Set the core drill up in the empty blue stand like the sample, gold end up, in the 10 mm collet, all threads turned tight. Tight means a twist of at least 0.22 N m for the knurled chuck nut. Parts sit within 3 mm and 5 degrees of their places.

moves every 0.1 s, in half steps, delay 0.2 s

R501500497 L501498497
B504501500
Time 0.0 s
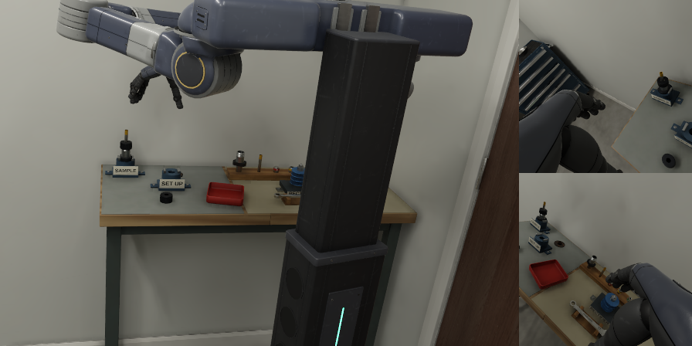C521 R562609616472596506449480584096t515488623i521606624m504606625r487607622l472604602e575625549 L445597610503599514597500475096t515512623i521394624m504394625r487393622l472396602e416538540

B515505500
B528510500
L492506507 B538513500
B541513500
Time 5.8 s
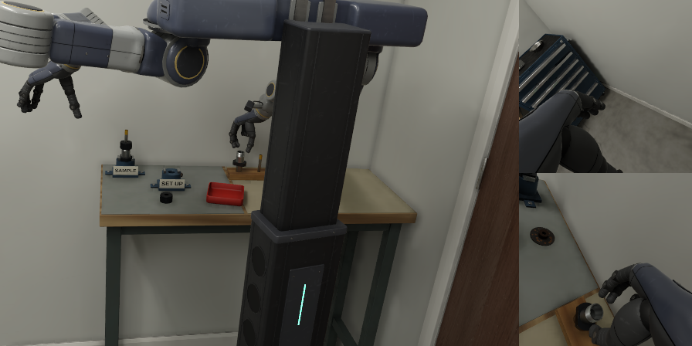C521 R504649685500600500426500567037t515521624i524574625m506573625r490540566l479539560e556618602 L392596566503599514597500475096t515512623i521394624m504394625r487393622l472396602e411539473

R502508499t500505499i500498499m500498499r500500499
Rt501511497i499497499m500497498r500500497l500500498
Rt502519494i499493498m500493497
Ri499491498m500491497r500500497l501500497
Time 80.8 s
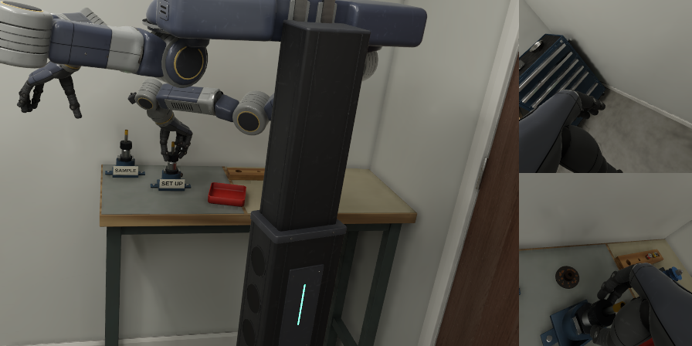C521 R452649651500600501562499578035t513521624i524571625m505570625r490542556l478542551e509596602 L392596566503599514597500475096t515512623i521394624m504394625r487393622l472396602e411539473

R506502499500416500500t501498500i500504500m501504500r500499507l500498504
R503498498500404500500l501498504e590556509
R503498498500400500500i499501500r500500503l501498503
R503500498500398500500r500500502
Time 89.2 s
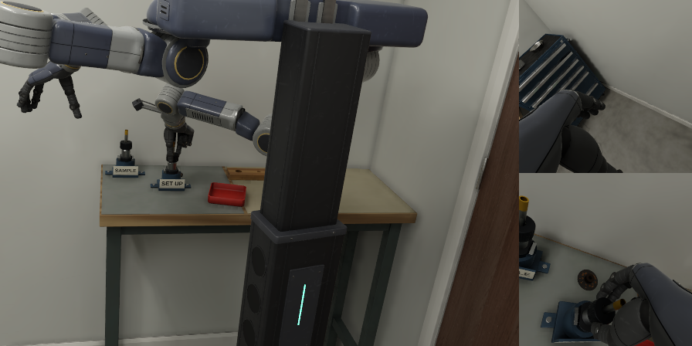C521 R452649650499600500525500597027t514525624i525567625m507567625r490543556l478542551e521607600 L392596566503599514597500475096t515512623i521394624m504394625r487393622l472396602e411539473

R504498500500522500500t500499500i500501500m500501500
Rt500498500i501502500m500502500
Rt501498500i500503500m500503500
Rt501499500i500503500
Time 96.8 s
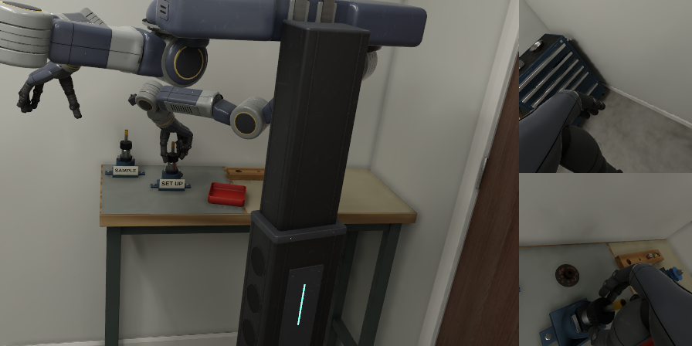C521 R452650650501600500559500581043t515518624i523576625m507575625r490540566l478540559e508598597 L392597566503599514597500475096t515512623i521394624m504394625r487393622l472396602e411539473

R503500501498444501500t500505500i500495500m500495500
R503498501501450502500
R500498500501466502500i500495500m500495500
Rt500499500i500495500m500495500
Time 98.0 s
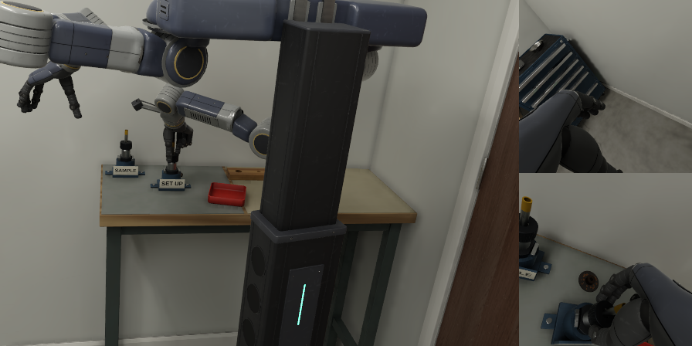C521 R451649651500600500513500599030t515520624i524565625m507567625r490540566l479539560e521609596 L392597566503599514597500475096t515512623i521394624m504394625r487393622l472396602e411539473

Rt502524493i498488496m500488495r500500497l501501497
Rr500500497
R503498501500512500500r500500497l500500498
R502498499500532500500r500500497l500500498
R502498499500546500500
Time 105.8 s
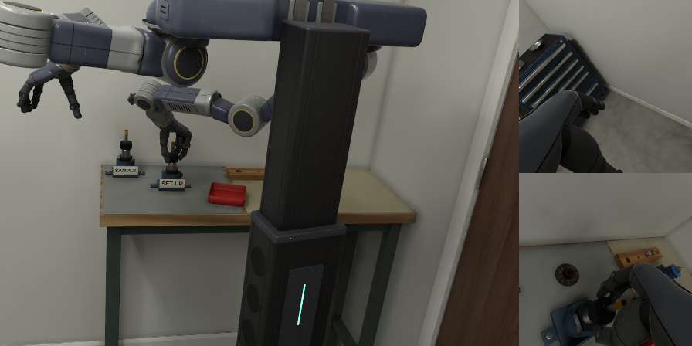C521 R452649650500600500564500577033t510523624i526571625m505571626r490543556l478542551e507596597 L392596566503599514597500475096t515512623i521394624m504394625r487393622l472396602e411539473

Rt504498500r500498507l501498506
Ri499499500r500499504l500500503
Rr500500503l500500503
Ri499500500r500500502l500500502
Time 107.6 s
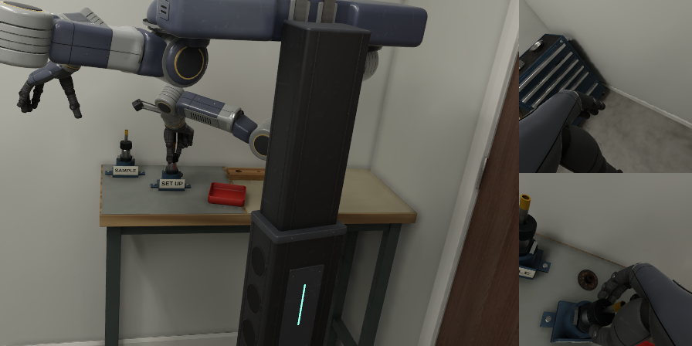C521 R452649650500600500513500599033t515520625i523569625m506568626r490540566l479539560e521610595 L392596566503599514597500475096t515512623i521394624m504394625r487393622l472396602e411539473

Rt501509498i500497499m500496498
Rt502522495i499492498m500490496r500500497l501501498
Rt502527492i498490496m500487495
Rt502525493i498489497r500500497l501500497
Rt502525493i498488497m499486495r500500497l500500497
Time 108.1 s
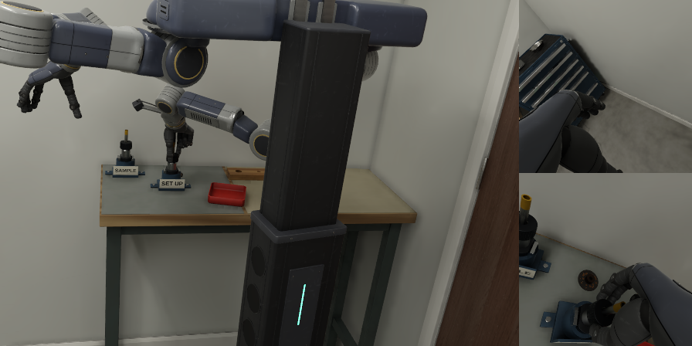C521 R452649651500600500513500599029t515522624i524566625m506566625r490540565l479539559e522610595 L392597566503599514597500475096t515512623i521394624m504394625r487393622l472396602e411539473

Rr500500497
Rr500500497l500500498
R503498498500504500500t503528492i499487496m500485494r500500497l500501498
R503500498500522500500t504532490i498486495m500484493l500501498
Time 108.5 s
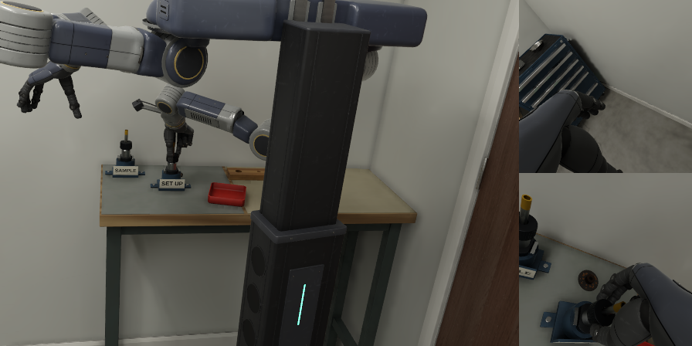C521 R452649651500600500513500599028t515522624i523566625m506565626r490540561l479540555e522610595 L392597566503599514597500475096t515512623i521394624m504394625r487393622l472396602e411539473

R503500498500540500500t504535488i498484494m499482492r500501497l500501498
R503498498500546500500l500501498
R503498498500548500500t508535488l500501498
R503498498500550500500t511534488r500501499
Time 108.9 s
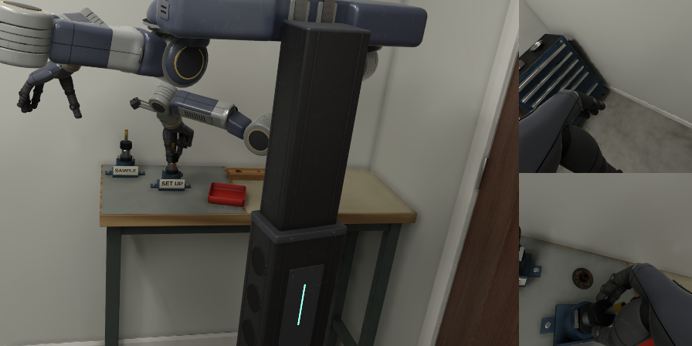C521 R452649651500600500533500594027t511523624i525565625m506565626r490540558l478541553e518607595 L392596566503599514597500475096t515512623i521394624m504394625r487393622l472396602e411539473

R503498498500546500500
R503498498500528500500t514534488r499502499
R503498498
hold
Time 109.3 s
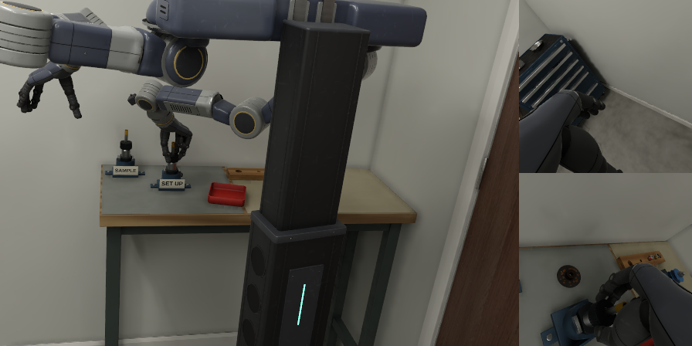C521 R452649651501600500562499578026t509523624i525564625m506566626r490541557l478542551e508597597 L392597566503599514597500475096t515512623i521394624m504394625r487393622l472396602e411539473

Rt515534488
Rt511526492i497489496m500485494
Rt503509498i499496499m500495498
Rt498500500i500501500m500501500
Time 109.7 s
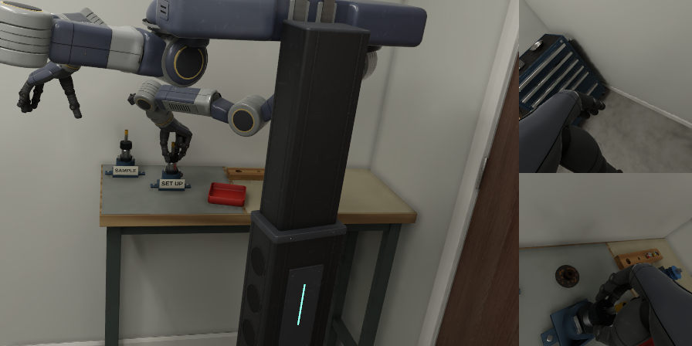C521 R452649651501600500563499578027t511523624i525564625m506566626r490542556l478542551e507596597 L392596566503599514597500475096t515512623i521394624m504394625r487393622l472396602e411539473

Rt499498500i500502500m499502500
Rt500497500i500503500m500503500
Rt500497500i500504500m500504500
Rt503495500i499509500m500507499r500500503l501498502
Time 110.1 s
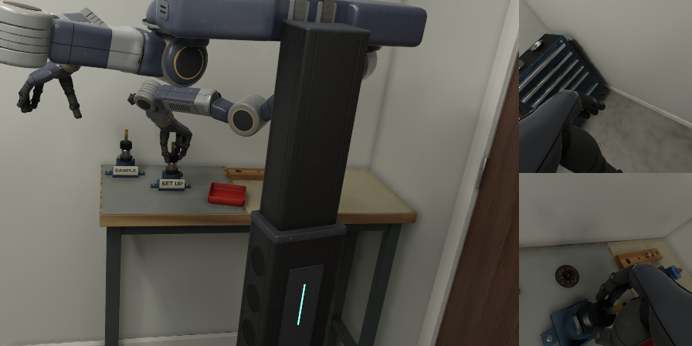C521 R452649651501600500563499577032t509521624i525566625m506568626r490542556l478542551e507596597 L392597566503599514597500475096t515512623i521394624m504394625r487393622l472396602e411539473

Rt504497500i499507500r500499504l501498503
Rt504499500r500498507l501498506
Rt503501500r500500504l500499505
Rr500500503
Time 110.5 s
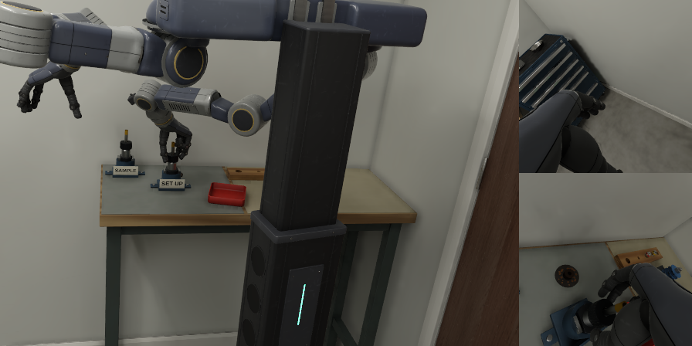C521 R452649650501600500564500577043t513517624i524574625m506575625r490542559l479540554e506596597 L392597566503599514597500475096t515512623i521394624m504394625r487393622l472396602e411539473

Rt501501500r500500502l500500502
Rr500500502
Rr500500502l501500502
hold
R503498498500496500500r500499501
R503498498500476500500
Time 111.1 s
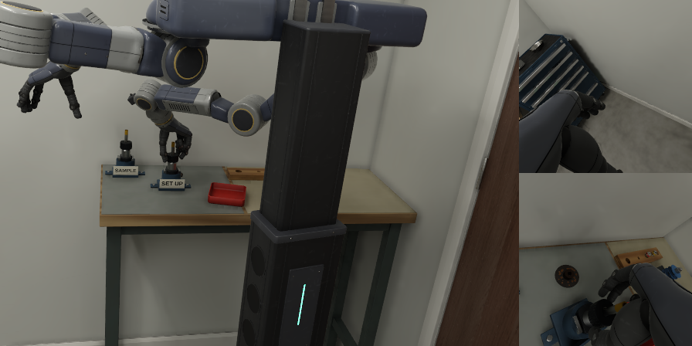C521 R452649651501600500564499577042t515518624i524575625m506576625r490541565l479539559e506596597 L392597566503599514597500475096t515512623i521394624m504394625r487393622l472396602e411539473

R503500501499450503500
R504500500499426503500
R504498500500412500500t500504500i499497500m501496500
R504498500500416500500t500505500i499496500
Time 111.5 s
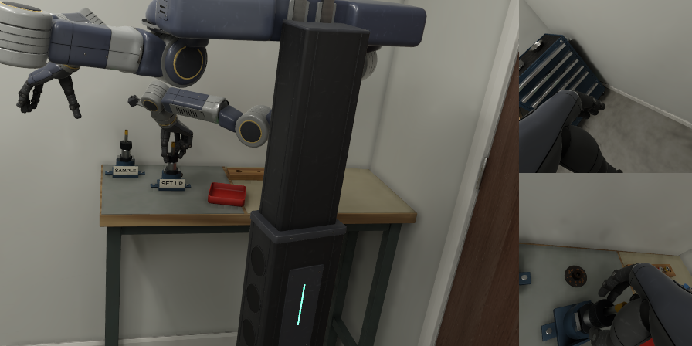C521 R452650651500600500540500592042t515518624i524575625m506576625r490540566l479539560e512602596 L392597566504599514597500475096t515512623i521394624m504394625r487393622l472396602e411539473

R502498499500430500500m500495500
R502498499502460499500t500499500i500496500m500495500
Ri500496500m500495500
R503500501501498502500m500495500
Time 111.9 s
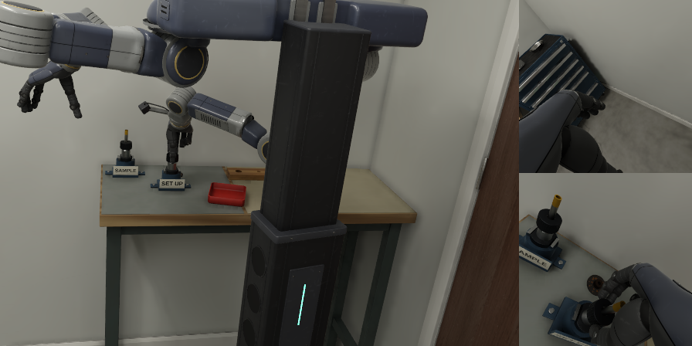C521 R452649650500600500484500599035t515521624i523571625m506571625r490540566l479539560e527614594 L392596566503599514597500475096t515512623i521394624m504394625r487393622l472396602e411539473

Ri500496500m500495500
Rm500495500
R503498498i500496500m500501500
Rt501508499i500498499m500497498l500500499
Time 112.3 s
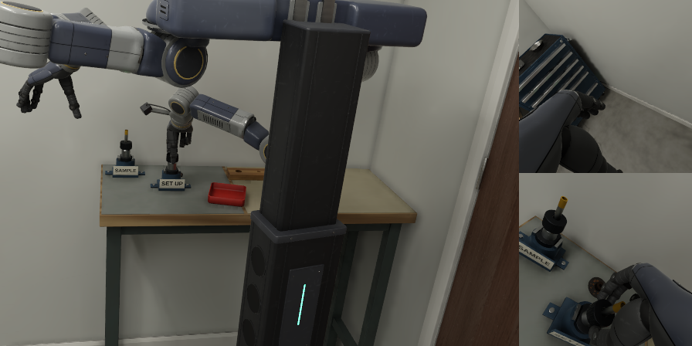C521 R452649651500600501482499598032t515519624i524567625m506566625r490540566l479539560e529614594 L392597566504599514597500475096t515512623i521394624m504394625r487393622l472396602e411539473

Rt502521496i499492498m499491496r500500498l500500498
Rt502525494i498490497m499488496r500500497l501500497
Ri498489497r500500497
Rt502523494i498487497m500487496r500500497l501501497
Rt502526492i498486496m500485494r500500497
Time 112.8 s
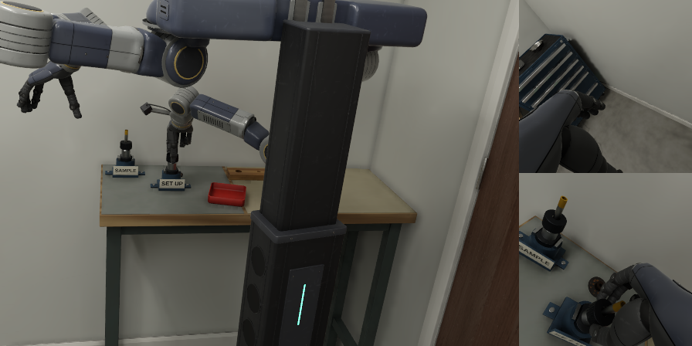C521 R452649650500600501482499598028t515522624i524566625m506565625r490540564l479539558e529615594 L392597566503599514597500475096t515512623i521394624m504394625r487393622l472396602e411539473

R502498499500504500500t503531490i498484495m500483493l500500498
R503500498498524501500r500500497l500500498
R503500498498546501500l500500498
R503500498499556498500t505533488i498484494m498483492r500501497l500501498
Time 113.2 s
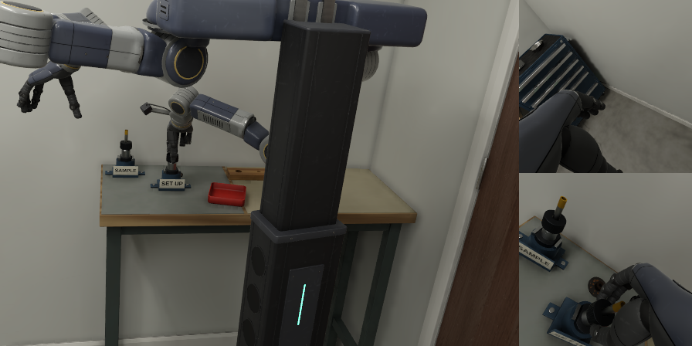C521 R452649651500600501483499599028t515522624i523565625m507565625r490540561l479540555e529614594 L392596566503599514597500475096t515512623i521394624m504394625r487393622l472396602e411539473

R503500498499558498500
R503500498500558500500t512533489m498481492l500501498
R503498498500558500500
R503498498500558500500t517532489r500501499l500501499
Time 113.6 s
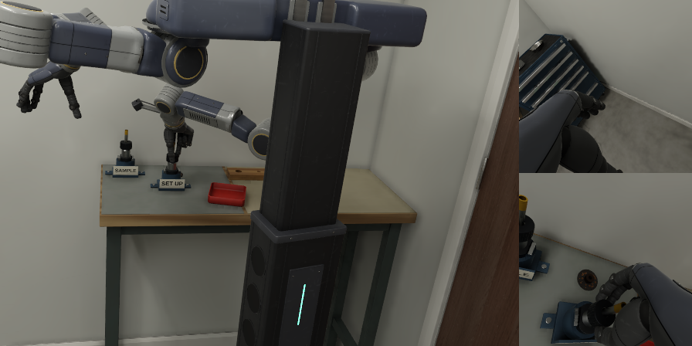C521 R452650651500600500521500598026t507524623i525564625m506565625r490541558l479540553e519609595 L392597566503599514597500475096t515512623i521394624m504394625r487393622l472396602e411539473

R501498497500554500500
R499498498500532500500t520532489i496484494m499484492r500501499
hold
R494496501501502502500t521530489i495482494r499501499
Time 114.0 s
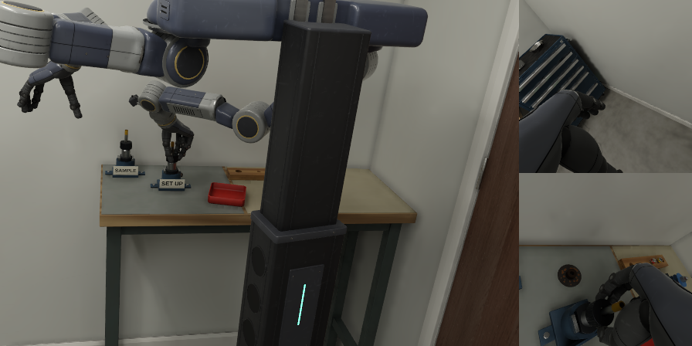C521 R453650650501600500560500580023t505525623i525564625m506562625r490542557l478541551e508598596 L392596566503599514597500475096t515512623i521394624m504394625r487393622l472396602e411539473

hold
Rt523531489i496482493
R493498504
Rt520529489i497479492m499488494
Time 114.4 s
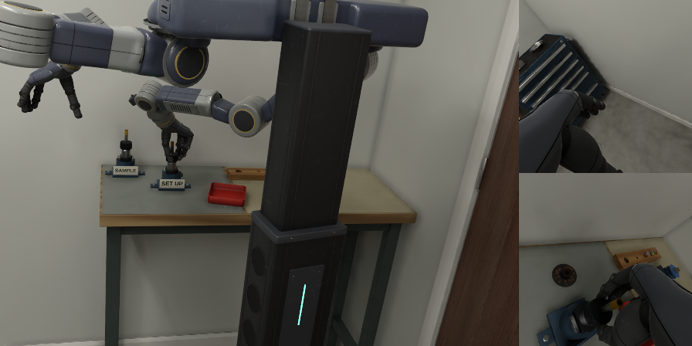C521 R453650650502600500564499577021t507527623i523566625m506560624r490543556l478542551e507596596 L392596566503599514597500475096t515512623i521394624m504394625r487393622l472396602e411539473

R500500500500500500500
hold
Rt518529489i497478492m500496499
Rm500503503
